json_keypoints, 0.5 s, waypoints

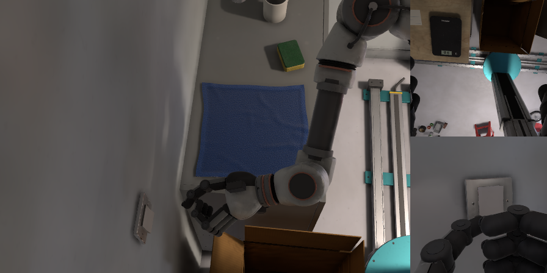R 748 36 1213, 93 14 -34, -15 99 0, 0, tips 0 0 145, 23 11 108, 0 11 108, -23 11 108. L 468 304 1403, 0 0 -100, 0 -100 0, 126, tips 0 76 145, 23 -74 147, 0 -74 147, -23 -74 147. Camera 611 321 2142, 12 -42 -90, -99 -12 -8
{"right": {"points": [636.8, 18.9, 1254.2, 749.8, 25.6, 1213.2, 746.9, 45.4, 1213.1], "thumb": [0.0, 0.1, 145.2], "index": [23.0, 10.9, 108.0], "middle": [0.0, 10.9, 108.3], "ring": [-23.0, 10.9, 108.0]}, "left": {"points": [467.8, 304.1, 1523.4, 468.1, 231.1, 1403.4, 467.9, 377.2, 1403.4], "thumb": [0.0, 75.7, 144.9], "index": [23.0, -74.1, 146.5], "middle": [0.0, -74.1, 146.5], "ring": [-23.0, -74.1, 146.5]}}

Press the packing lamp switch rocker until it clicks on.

{"right": {"points": [695.4, 44.4, 1214.3, 808.4, 51.0, 1173.3, 805.5, 70.8, 1173.2], "thumb": [0.0, -0.3, 145.5], "index": [23.0, 11.0, 107.9], "middle": [0.0, 10.8, 108.4], "ring": [-23.0, 11.0, 107.9]}, "left": {"points": [468.4, 304.7, 1523.1, 468.6, 231.6, 1403.1, 468.4, 377.7, 1403.1]}}
